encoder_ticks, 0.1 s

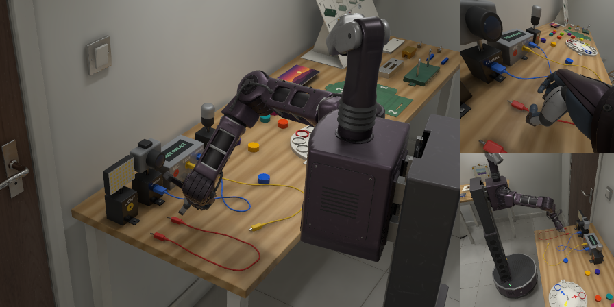R joints 84 31 -133 96 -132 81 11, 509 -244 58, 46 -2 -89, -11 -99 -3, 16, tips 14 20 90, 14 59 91, 6 37 62, -9 34 56, -18 32 50. Torso joints 736. Base. Camera -153 1075 1128, 32 -79 -52, -92 -39 2
3009,2405,539,3137,550,2966,2176,16,14,20,90,14,59,91,6,37,62,-9,34,56,-18,32,50,736,0,0,2048

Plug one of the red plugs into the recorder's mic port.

3003,2367,511,3120,566,2973,2203,16,14,20,90,14,59,91,5,37,63,-9,33,55,-18,32,50,736,0,0,2048
